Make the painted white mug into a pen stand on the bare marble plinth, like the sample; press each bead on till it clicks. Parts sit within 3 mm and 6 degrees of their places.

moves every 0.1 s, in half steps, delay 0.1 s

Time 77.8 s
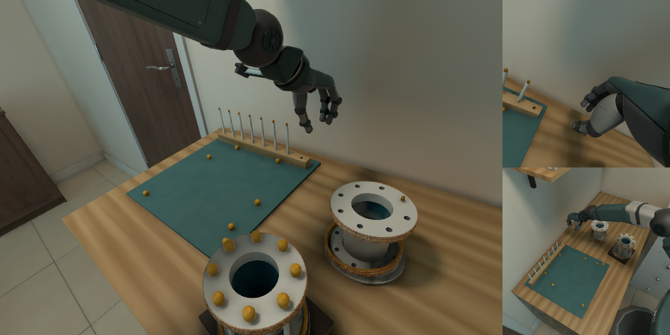C535 R525562385511599509581486557031t515524624i521570625m504570625e432480313

R451504596500484500500
R452510589500484500500
R463518574500486500500
R470526556500490500500
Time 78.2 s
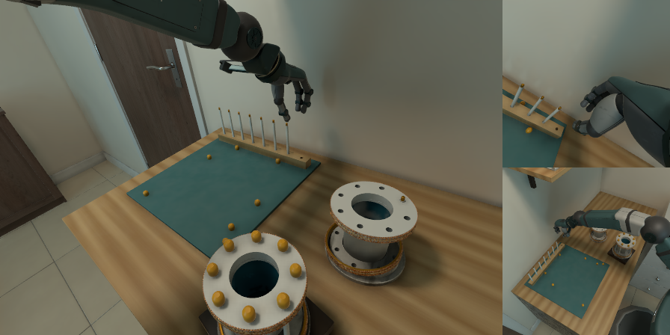C535 R516564402510599509574486566031t515524624i521570625m504570625e430484320

R481528535
R490524518
R496514507500498500500
R499506501
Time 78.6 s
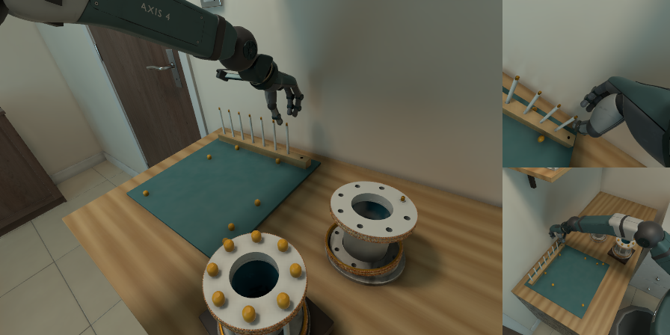C535 R513569408510599510572486568031t515524624i521570625m504570625e430489324

hold
hold
hold
R501514501t500504500i500496500m500495500
R500528503
